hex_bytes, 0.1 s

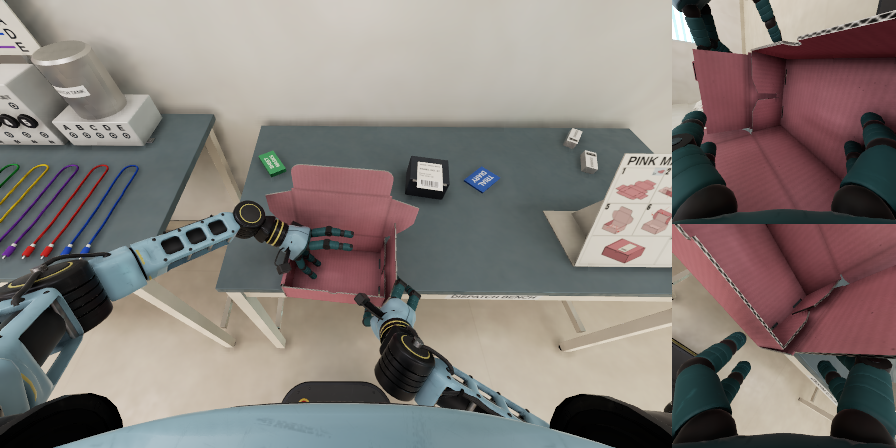R 119 593 206, 9 72 69, 62 -58 53, 79, tips 19 -47 131, 19 48 131, -19 47 131, -19 -47 131. L -8 584 310, 84 52 -14, -53 85 -3, 112, tips 18 83 121, 19 -83 120, -19 -82 121, -19 77 124. Base. Head 0 55. Camera 1463, 0 82 57, 100 0 0

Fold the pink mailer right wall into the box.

7EC7FB7F580080080051D8008008008007F17FB80080080080080080080080080080080080000080080080080080080080080080080080F7EE800800800800800
